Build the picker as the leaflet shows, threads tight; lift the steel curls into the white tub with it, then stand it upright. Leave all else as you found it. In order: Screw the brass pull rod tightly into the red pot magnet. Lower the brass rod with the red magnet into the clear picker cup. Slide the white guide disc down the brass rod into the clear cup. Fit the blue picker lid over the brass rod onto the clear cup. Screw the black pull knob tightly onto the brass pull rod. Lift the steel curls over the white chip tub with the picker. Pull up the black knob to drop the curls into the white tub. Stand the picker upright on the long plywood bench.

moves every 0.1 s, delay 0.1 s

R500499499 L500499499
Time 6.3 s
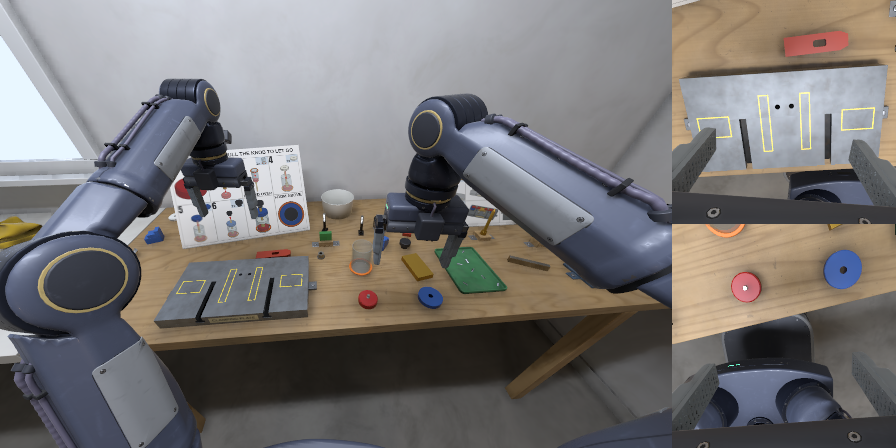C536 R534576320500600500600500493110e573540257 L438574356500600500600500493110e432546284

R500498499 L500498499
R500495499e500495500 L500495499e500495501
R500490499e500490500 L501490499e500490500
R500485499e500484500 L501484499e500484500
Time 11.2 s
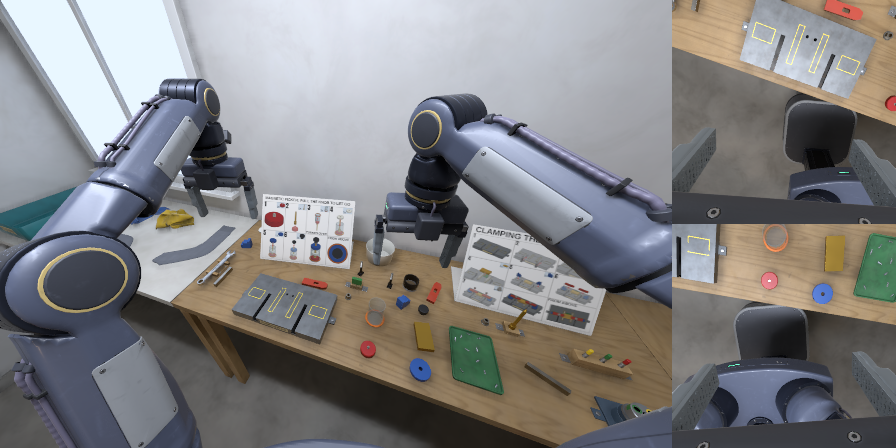C536 R533576321500600499600500493110e572540257 L438574356500600500600500493110e431546285

hold
hold
hold
hold
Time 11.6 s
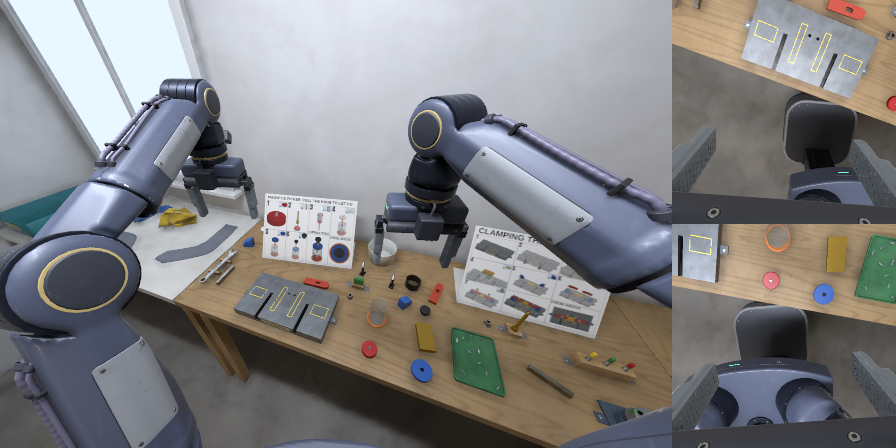C536 R533576320500600500600500493110e573540257 L438574356500600500600500493110e432546284

hold
hold
R512507502 L509510496503503500500
R525516505500499500500 L518523494506507499500
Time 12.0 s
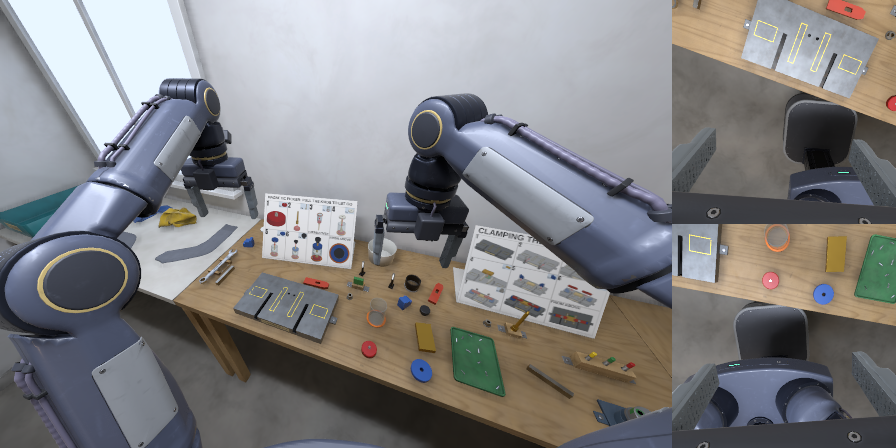C536 R535577321500600499600500493110e574540256 L439575356500600501600500492110e431545283

R537523507500498500500 L527533491509510499500
R543527508 L532538490510512498500
R547530510500498500500 L535542489511514498500
R549531511501498500500 L536544489511514497500
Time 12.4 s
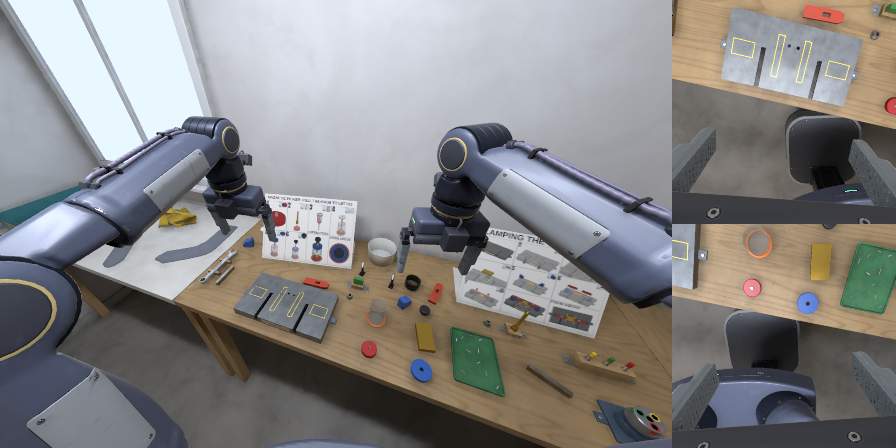C536 R551588325500600499600500496110e577541252 L451591353503599514597500475110e427542270

R548531511501497500500 L537545489511514496500
R548531510500498499488 L537545488511514495492
R548532511500498499500 L537544488511514495500
R548531511501498500477 L537543489510513495486
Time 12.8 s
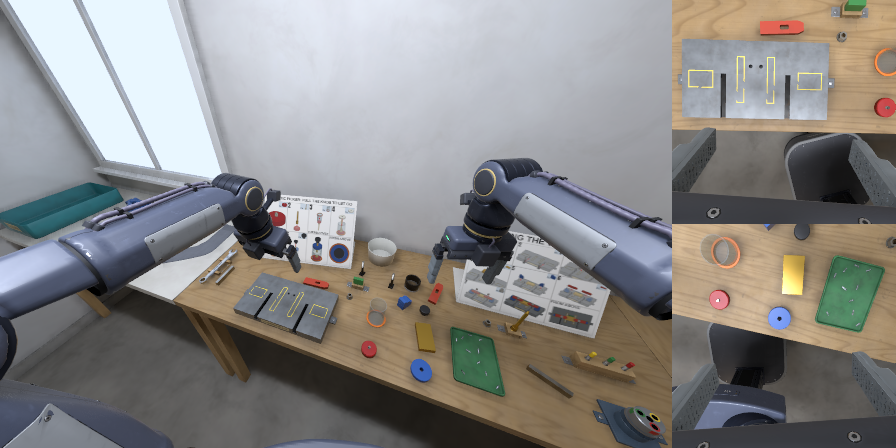C536 R571601330500600499600500499106e579542252 L466610348513595528590500457110e425542262

R547530510501498500500 L537543489510513494500
R547530510500498499485 L537544488510514494480
R547531511500497499500 L536543488509514493500
R547531511501497499489 L537543488509514493494
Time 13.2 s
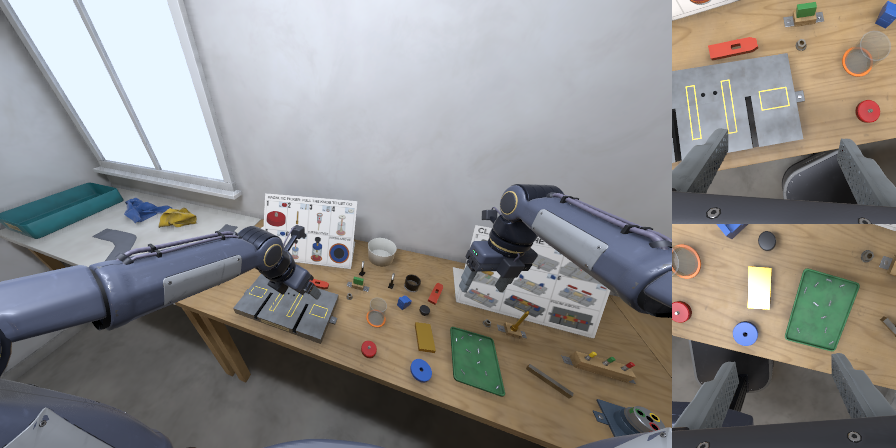C536 R591614335500600499600500503077e581543258 L481628344527589536580500440090e425542265

R548531511501498500500 L537544488509514492500
R547530510500498500489 L538543487508514492494
R547531510500498499500 L537543487508513491500
R547531511501498499490 L538543487508513491496
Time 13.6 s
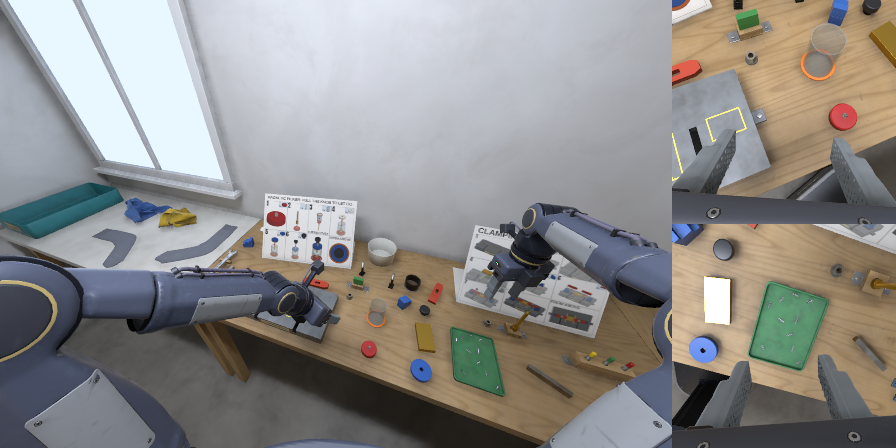C536 R611628339500600499600500506055e585548269 L497647339544581539567500425078e431544278

R547530511501498500500 L537542486507514491500
R547530510500498500495 L536541486506514491500
R547530511500498499500 L533539488506512491500
R545530511501498499500 L529534489505510492500
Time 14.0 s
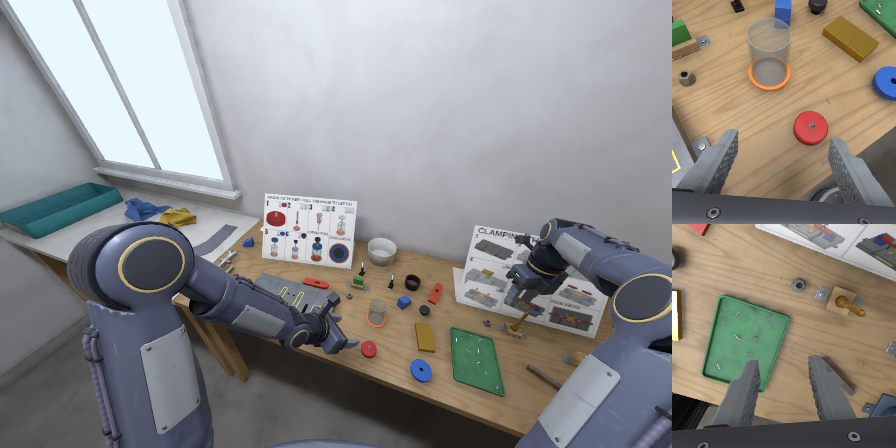C536 R631641344500600499600500509040e592557280 L512664333561571536551500414074e445552299

R540526509501498500500 L522525491504508493500
R536523507501498500500 L516519492503507494500
R528518506 L509510496
R522514504500499499500 L503504498
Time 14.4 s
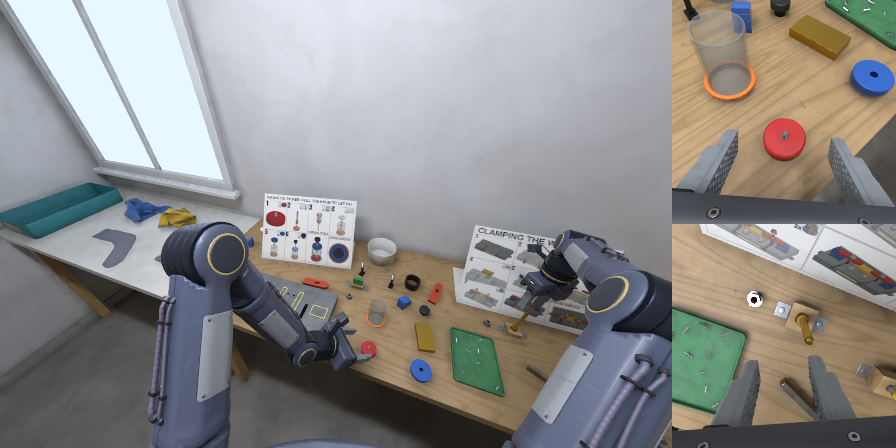C536 R646651347499600500599501511040e600569288 L519673330569564533543500410074e451562310

R511507502
hold
hold
hold
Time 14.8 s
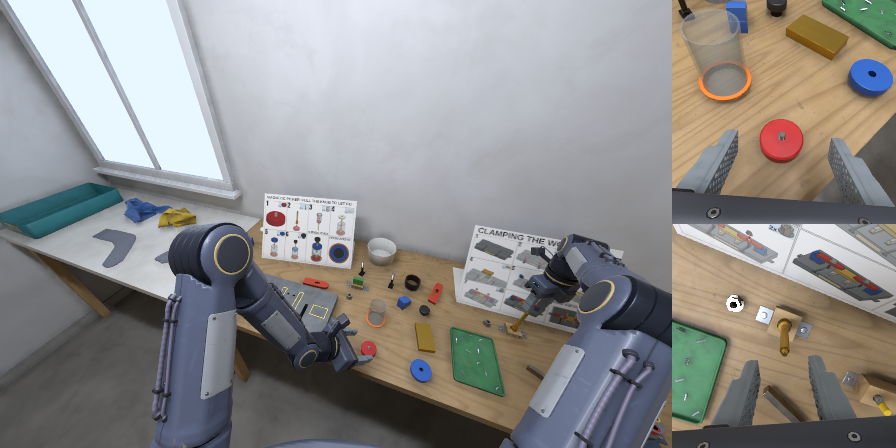C536 R649653348500600500599500512040e602572290 L519673331569564533543500410074e452562311

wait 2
R498498499 L498499499
R498497499
L498499499
hold
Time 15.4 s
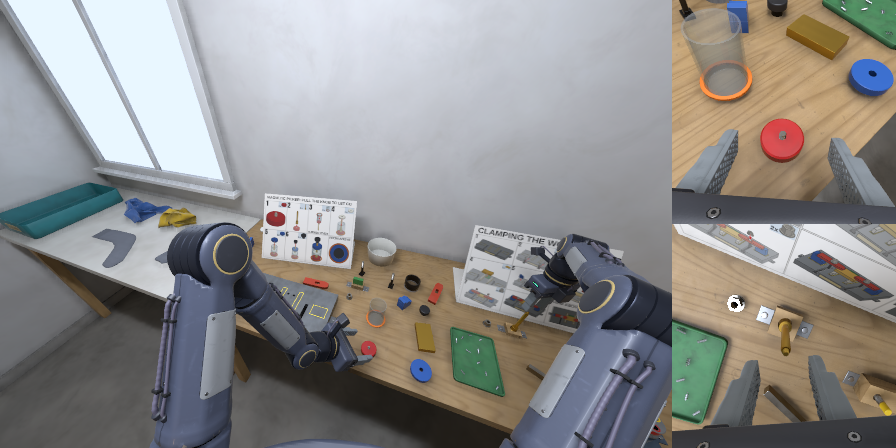C536 R649653348500600500599500512040e602572290 L519673331569564533543500410074e451562311

hold
R499510500 L506509502
R500521500 L512519505
R501530501 L516525507
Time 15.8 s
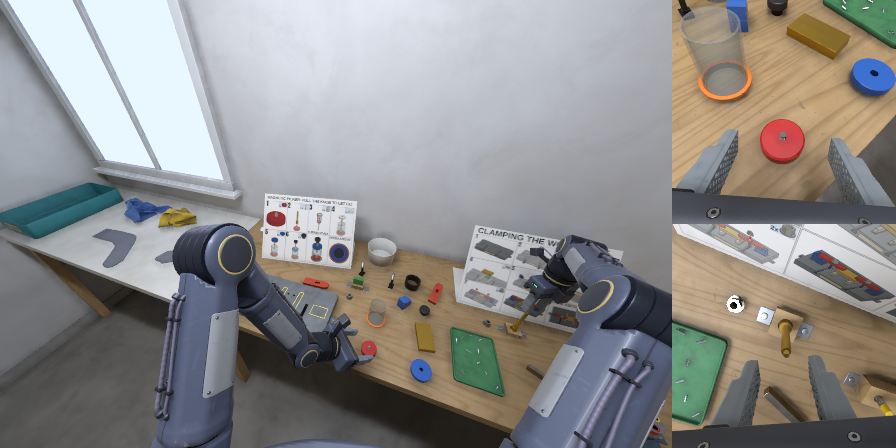C536 R649657349500600500599500512040e602573291 L522676332569564533543500410074e455565314

R501528501 L515524507
R499522499 L511520504
R499515499 L508515503
R498508499 L504508501
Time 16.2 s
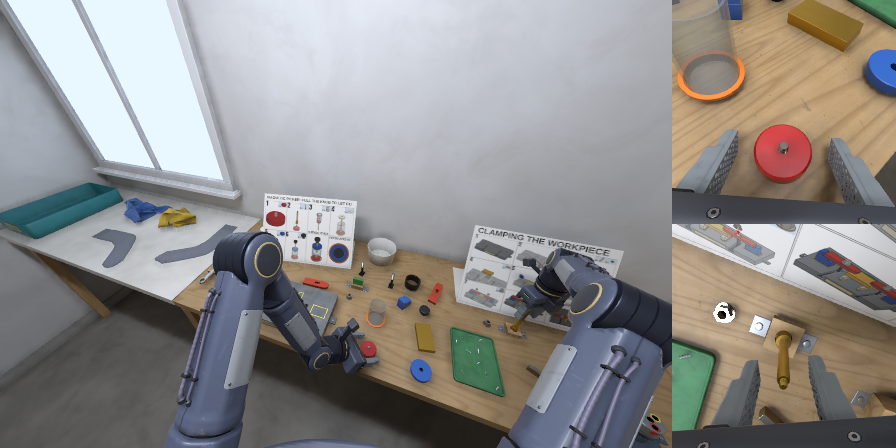C536 R649667349500600500599500512040e604577293 L527685334569564533543500410074e462573319

hold
hold
R499498499501500500460 L498499499500500500460
L499499499500500500460
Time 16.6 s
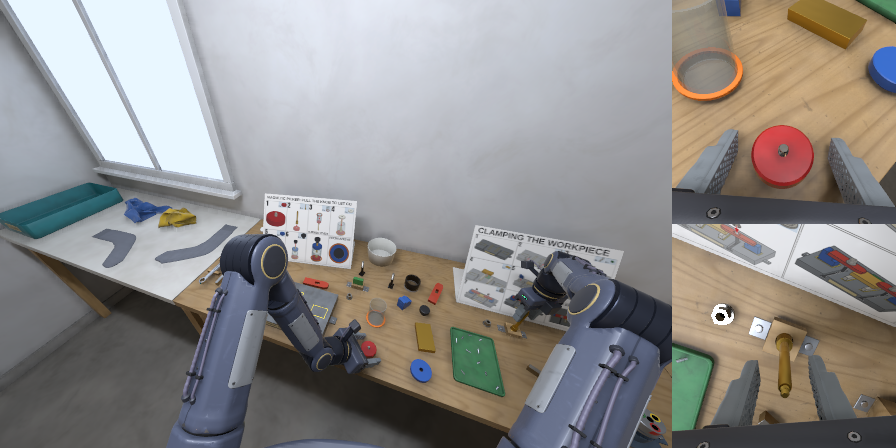C536 R649668349500600500599500512040e604578293 L527686334569564533543500410074e463574320

L499499499500500500460
hold
L499499499500500500460
L499500499500500500460
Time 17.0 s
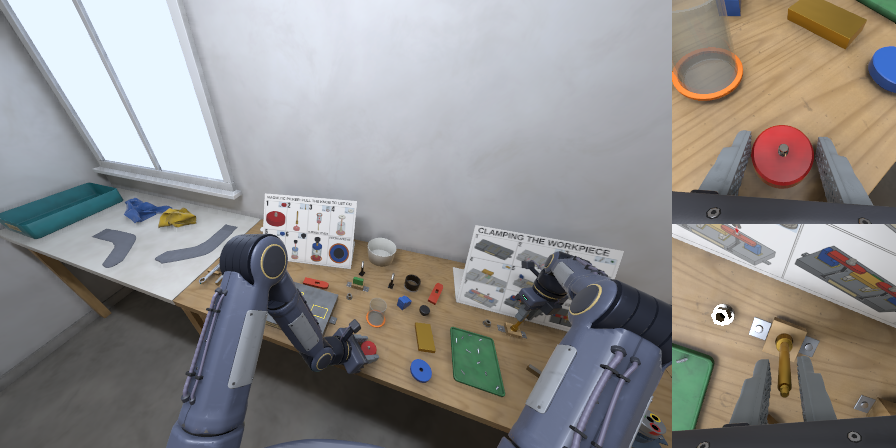C536 R649668349500600501599500512010e604577293 L527686334569564533543500410049e463574319

L499500499500500500490
L499500499500500500490
L499500499500500500490
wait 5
R499486499
R497473499500499500500
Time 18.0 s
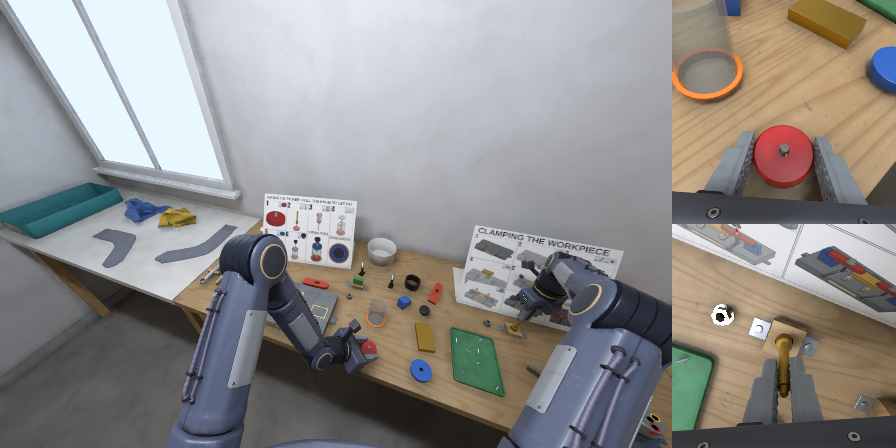C536 R649668349500600500599500512009e604577292 L527686334569564533543500410048e462574320

R485465497500493499500
R470467495500487500500
R455478494500481500500
R446491493499477500500
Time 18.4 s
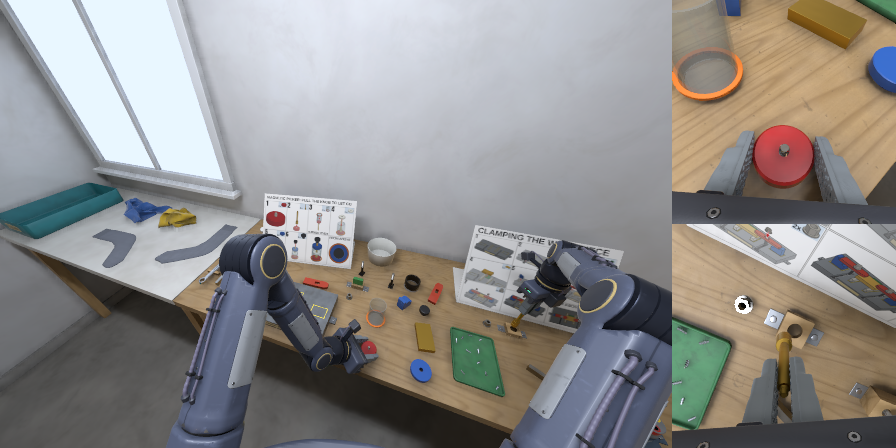C536 R642655348500600501597500524009e598566287 L527686334569564533543500410048e463574320

R441498492499475500500
R442498492500475500500
R442499492500475500500
R440499492500474500500
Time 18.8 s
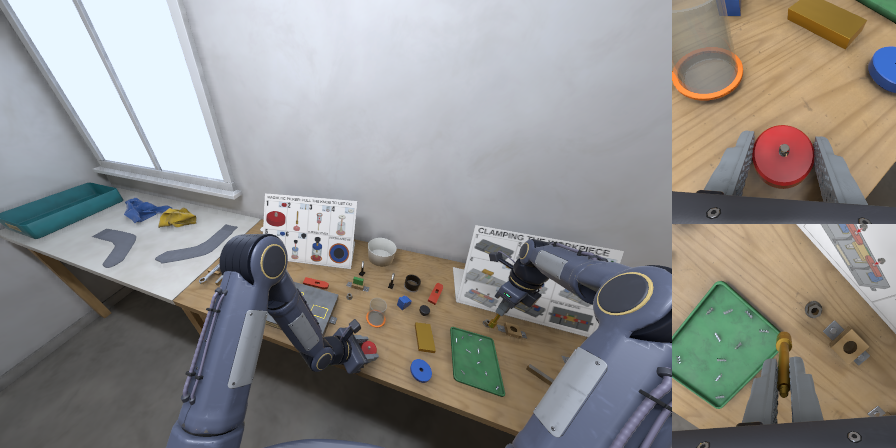C536 R618654345501600501583499556009e591557280 L528686334569564533543500410048e463574320

R440499492499474501500
R442499491499475501500
R441499491500474500500
R442499492500475500500
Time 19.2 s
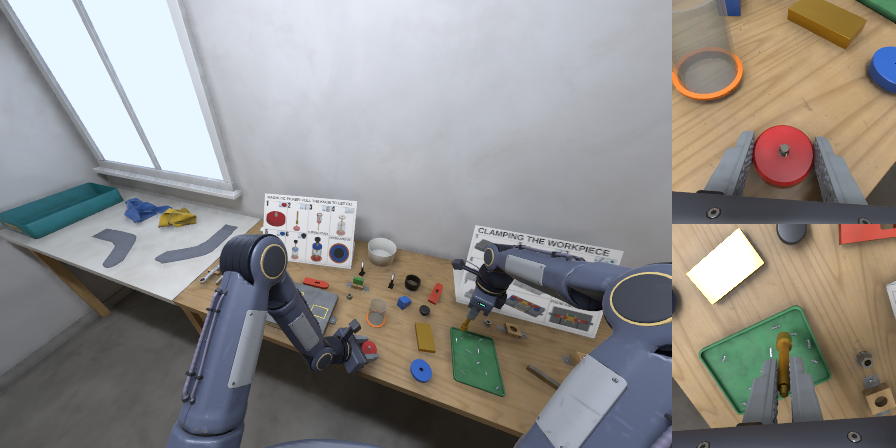C536 R594655342500600500557500582009e586552277 L528686334569564533543500410048e463574320

R441499492500474500500
R441499492500474500500
R441499492500475500500
R442499492499475501500
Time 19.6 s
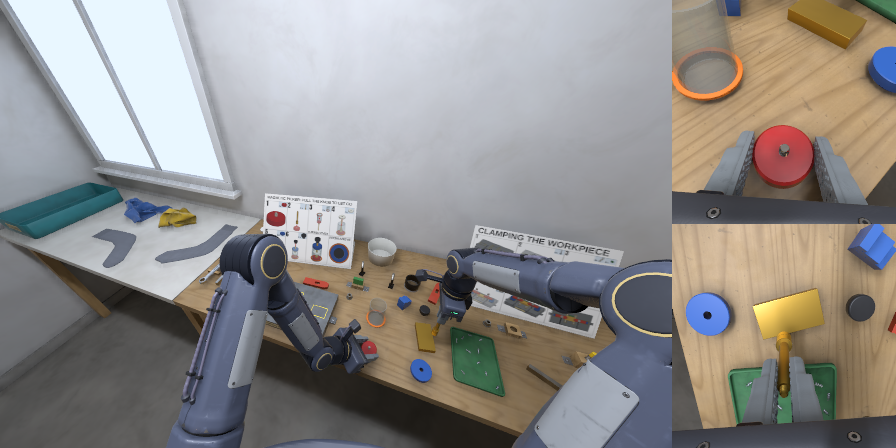C536 R570655339501600500523500597009e582550277 L528686334569564533543500410048e463574320

R442499492499475501500
R441499491500474500500
R441500491500475500500
R443501492500476500500
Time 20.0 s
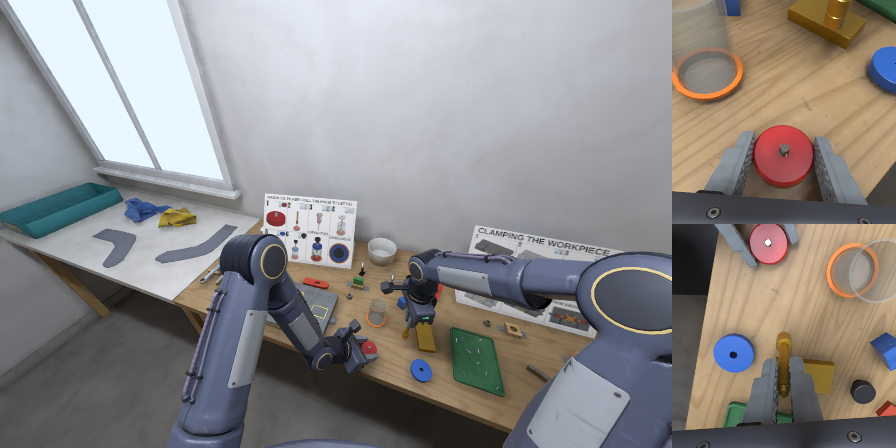C536 R547655336501600500486500599009e576550281 L528686334569564533543500410048e463574320

R451504493500479501500
R459508494500482501500
R474512496500488500500
R485514497500494500500
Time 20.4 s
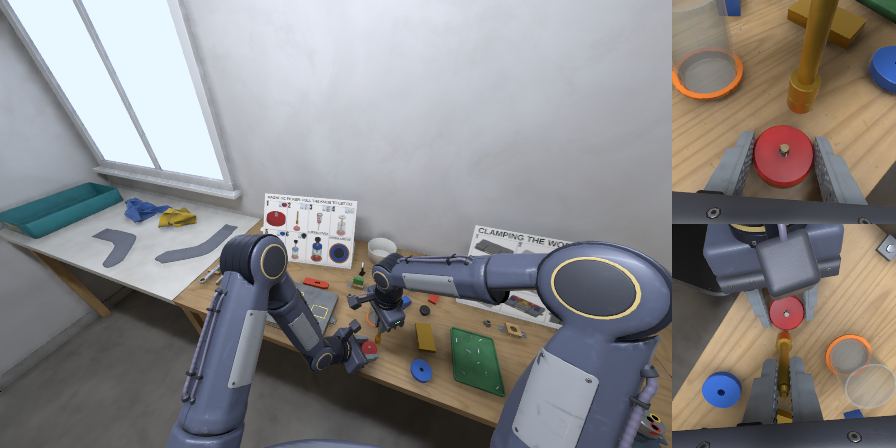C536 R528657333500600499459501591009e570552289 L528686334569564533543500410048e463574320

R495510498500498500500
hold
hold
hold
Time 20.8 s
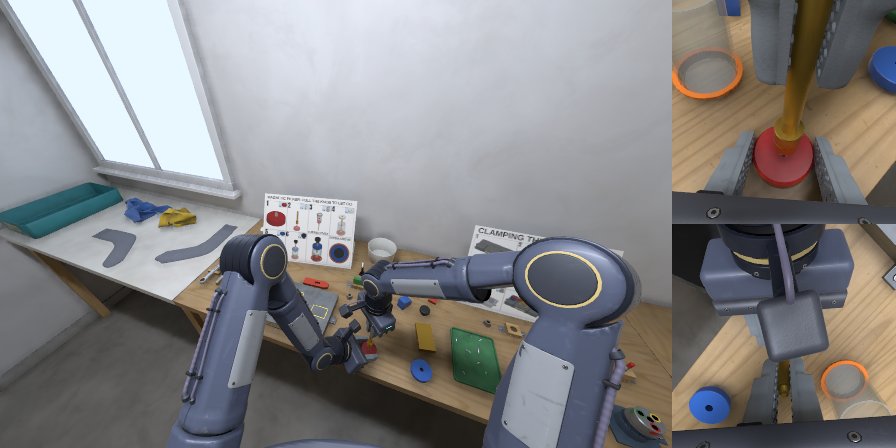C536 R526661333501600499456501590009e569553290 L528686334569564533543500410048e463574320

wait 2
R501499500
hold
R500500499
hold
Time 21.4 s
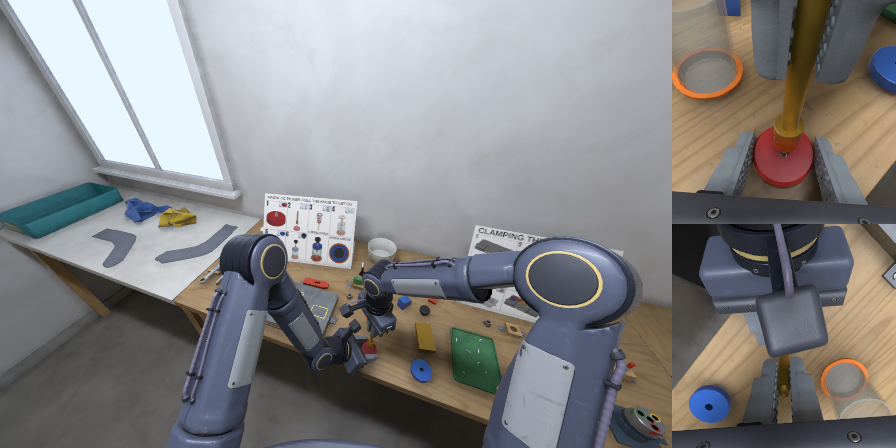C536 R526661333501600499456501590009e569553290 L528686334569564533543500410048e463574320

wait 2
R499500499
R498501499
R498502499
R499502499
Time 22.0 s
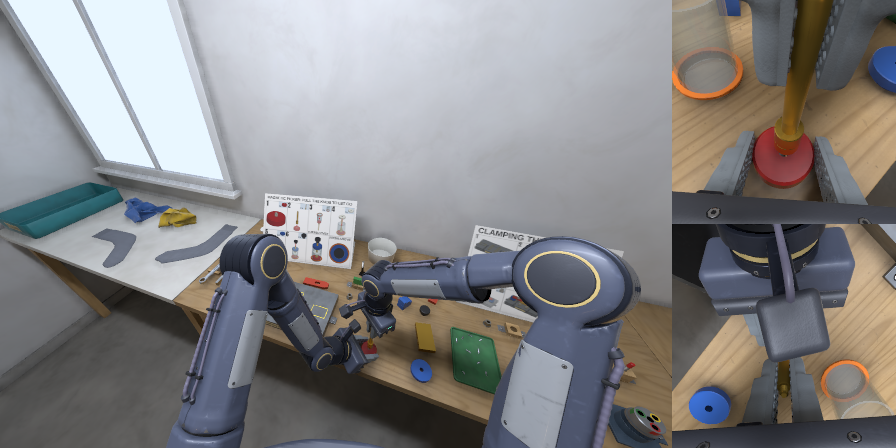C536 R526662333501600499456501590009e568553291 L528686334569564533543500410048e463574320

R500503499
R500504499
R499504499
R499503499
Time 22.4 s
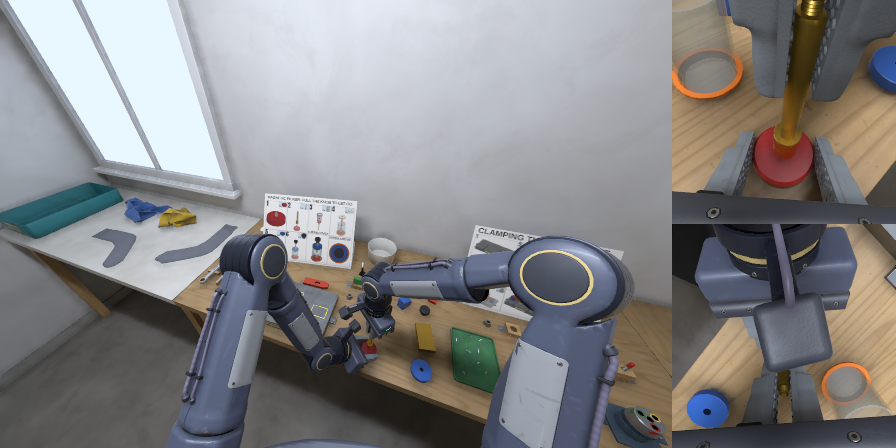C536 R526663333501600499456501590009e568554292 L528686334569564533543500410048e463574320

R499502499500504500500
R500502499500523500500
R499502499500544500500
R499502499500556500500
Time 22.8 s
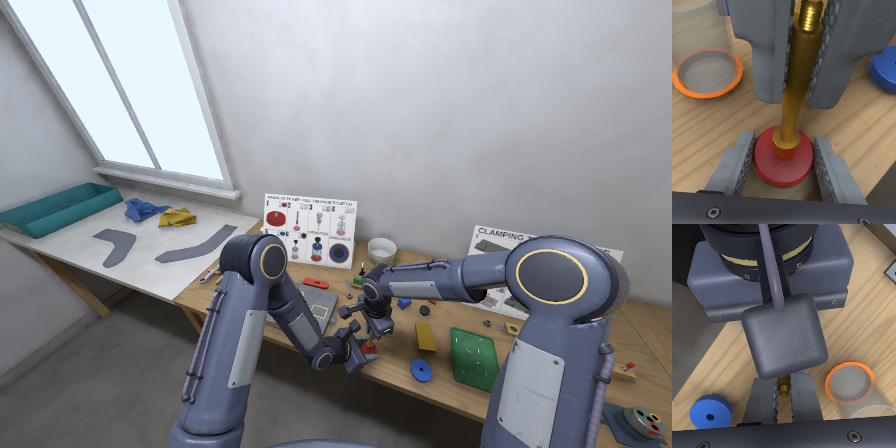C536 R526664333500600499476501597009e566553291 L528686334569564533543500410048e463574320

R499502499500559500500
R499502498500561500500
R499502498500559500500
R499502498500560500500
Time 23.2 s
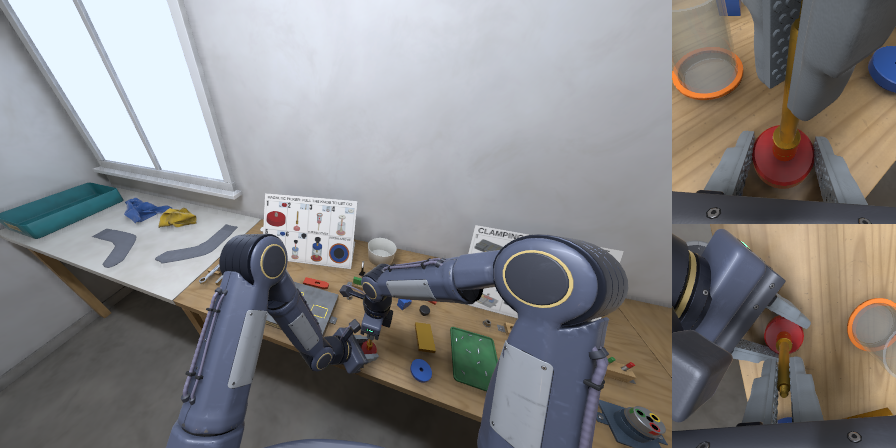C536 R526664333500600500554500584009e559550289 L528686335569564533543500410048e463574320

R499502499500560500500
R499502499500560500500
R499502498500560500500
R499502498500560500500
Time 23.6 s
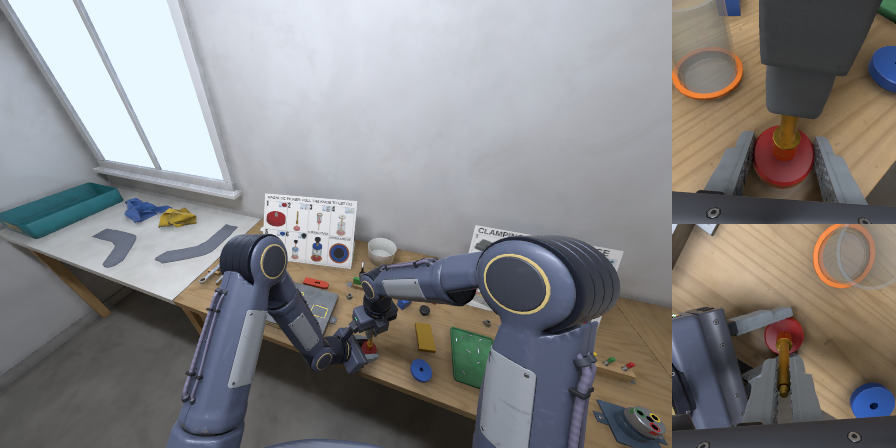C536 R526664333500600500599500515009e552548286 L528686335569564533543500410048e463574320

R499502498500560500500
R499502498500559500500
R499502498500559500500
R499502498500560500500
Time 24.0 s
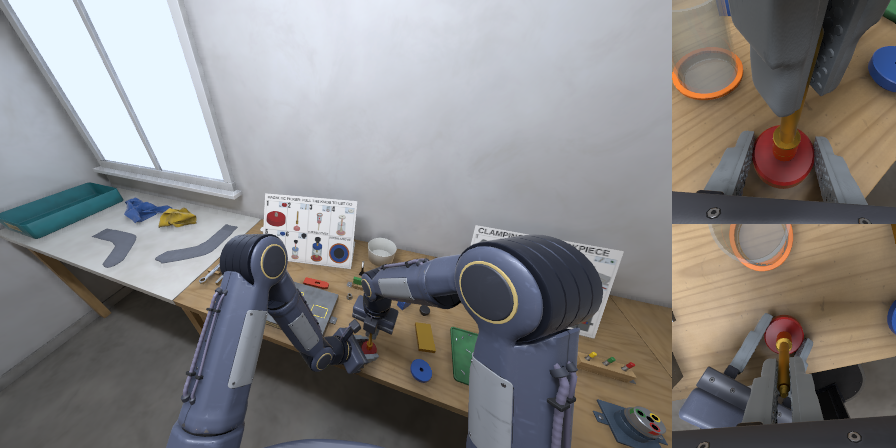C536 R526664333501600500577500436009e543547284 L528686334569564533543500410048e463574320

R499502499500559500500
R499502499500560500500
R499502498500561500500
R499502498500560500500
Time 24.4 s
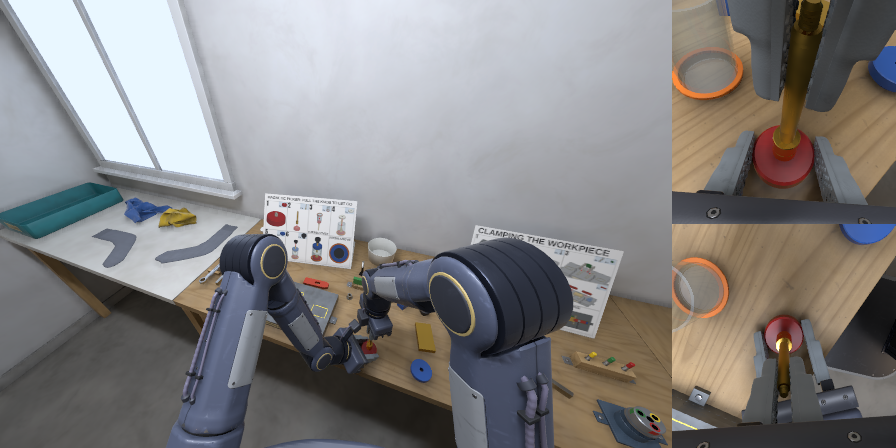C536 R526664333500600500505500400009e534547281 L528686335569564533543500410048e463574320

R499502498500560500500
R499502498500561500500
R499502498500559499500
R499502498500559499500
